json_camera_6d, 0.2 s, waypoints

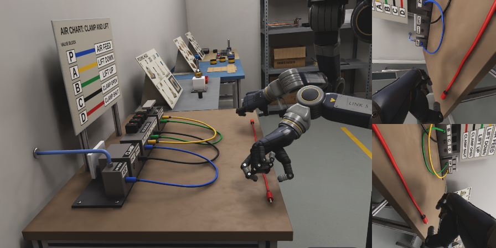R 259 -32 1267, 10 47 87, -99 0 11, 29, tips 16 16 107, 16 77 107, 6 44 74, -10 40 66, -21 39 59. L 196 141 768, -5 92 -39, 99 0 -12, 29, tips 16 -17 107, 16 -77 107, 6 -44 74, -10 -41 66, -22 -39 59. Base. Camera 1282, -9 -94 -32
{"right": {"position": [0.259, -0.032, 1.267], "rotation": [-0.056, 0.880, -0.471, -0.993, -0.002, 0.115], "gripper": 0.029, "thumb": [0.016, 0.016, 0.107], "index": [0.016, 0.077, 0.107], "middle": [0.006, 0.044, 0.074], "ring": [-0.010, 0.040, 0.066], "little": [-0.021, 0.039, 0.059]}, "left": {"position": [0.196, 0.141, 0.768], "rotation": [0.112, 0.398, 0.911, 0.992, 0.005, -0.125], "gripper": 0.029, "thumb": [0.016, -0.017, 0.107], "index": [0.016, -0.077, 0.107], "middle": [0.006, -0.044, 0.074], "ring": [-0.010, -0.041, 0.066], "little": [-0.022, -0.039, 0.059]}, "base": [0.000, 0.000, 0.000]}

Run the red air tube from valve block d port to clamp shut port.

{"right": {"position": [0.260, -0.030, 1.268], "rotation": [-0.054, 0.880, -0.471, -0.993, 0.000, 0.115], "gripper": 0.029, "thumb": [0.016, 0.016, 0.107], "index": [0.016, 0.078, 0.107], "middle": [0.006, 0.044, 0.074], "ring": [-0.010, 0.040, 0.066], "little": [-0.021, 0.039, 0.060]}, "left": {"position": [0.197, 0.142, 0.768], "rotation": [0.121, 0.396, 0.910, 0.991, 0.003, -0.133], "gripper": 0.029, "thumb": [0.016, -0.017, 0.106], "index": [0.016, -0.078, 0.108], "middle": [0.006, -0.043, 0.073], "ring": [-0.010, -0.041, 0.065], "little": [-0.021, -0.040, 0.059]}, "base": [0.000, 0.000, 0.000]}
